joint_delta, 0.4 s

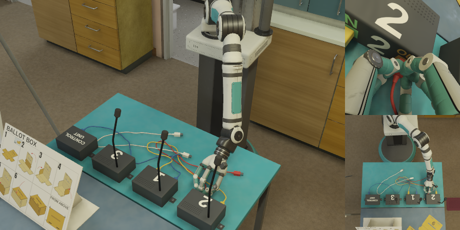R joints -35 68 83 60 -36 79, 731 312 817, 81 -6 -58, -25 -93 -26, 6, tips 0 -10 141, 5 -2 138, 6 8 141, -2 13 143, -9 -12 142. Torso joints 741. Base. Camera 1689 801 2053, -65 -42 -63, -54 84 -1

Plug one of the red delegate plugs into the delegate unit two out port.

R494500511482479523537t500478505i526491508m513518505r484512503l480500504 B500500500
